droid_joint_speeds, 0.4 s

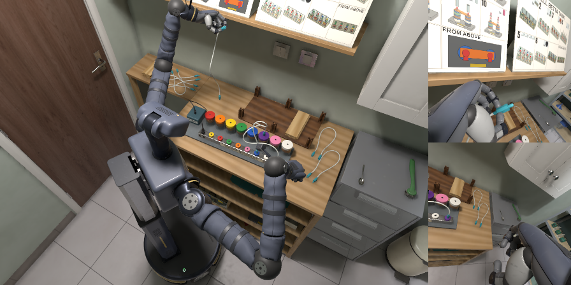R joints 111 75 -66 120 91 -100 44, 423 -324 1229, 0 0 -100, 100 1 0, 15, tips 17 26 107, 17 68 108, 6 44 74, -10 40 66, -21 39 59. L joints 110 51 -36 78 86 -97 70, 519 307 1480, 28 -77 -57, -94 -34 0, 1, tips 18 -35 105, 19 -57 107, 6 -45 63, -10 -43 56, -22 -42 51. Torso joints 696. Base. Camera -63 -646 2204, 27 51 -81, 86 -50 -3

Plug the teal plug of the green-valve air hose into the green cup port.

[0.00, 0.00, 0.00, 0.00, 0.00, 0.00, 0.00, 0.84, 0.000, 0.000, 0.000, 0.000, 0.000, 0.000, 0.000, 0.000, 0.000, 0.000, 0.000, 0.000, 0.000, 0.000, 0.000, 0.00, 0.00, 0.00, 0.00, 0.00, 0.00, 0.00, 1.00, 0.000, 0.000, 0.000, 0.000, 0.000, 0.000, 0.000, 0.000, 0.000, 0.000, 0.000, 0.000, 0.000, 0.000, 0.000, 0.000, 0.000, 0.000, 0.000]
